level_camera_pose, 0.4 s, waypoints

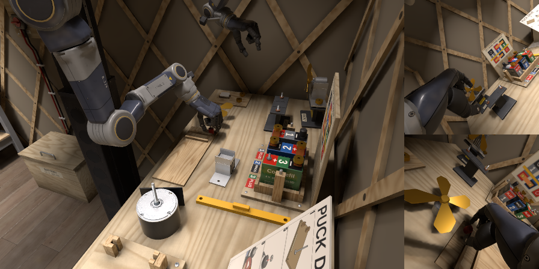R 6 543 818, 1 100 0, 98 -1 -21, 19, tips 15 23 125, 15 70 126, 6 44 74, -10 40 66, -21 39 59. L 167 314 981, 36 85 -37, -59 52 61, 31, tips 15 -15 125, 15 -78 125, 6 -43 74, -10 -41 66, -22 -39 59. Base. Camera 574, -3 57 82, 100 5 0
R501636454501600500598499479019t500500500i500500500m500500500r500500500l500500500 L542578495536585463441552561031t500500500i500500500m500500500r500500500l500500500 B500500500

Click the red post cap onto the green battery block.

R501636454501600500598499479006t500509500i501490500r500500499 L542578495536585463441552561030t500501500m500499499r500500499l500500499
